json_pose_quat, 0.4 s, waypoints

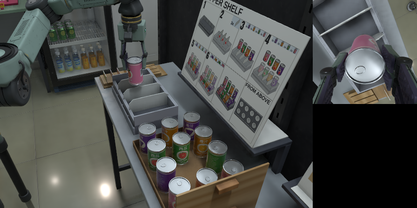R 630 62 199, 0 -1 -100, -89 46 -1, 51. Base. Camera 385 -776 655, 29 75 -59, 93 -37 -1
{"arm": {"position": [0.630, 0.062, 0.199], "rotation": [0.000, -0.519, 0.855, -0.004], "gripper": 0.051}, "base": [0.000, 0.000, 0.000]}

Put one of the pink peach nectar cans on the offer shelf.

{"arm": {"position": [0.662, 0.163, 0.196], "rotation": [-0.001, -0.480, 0.877, -0.002], "gripper": 0.042}}
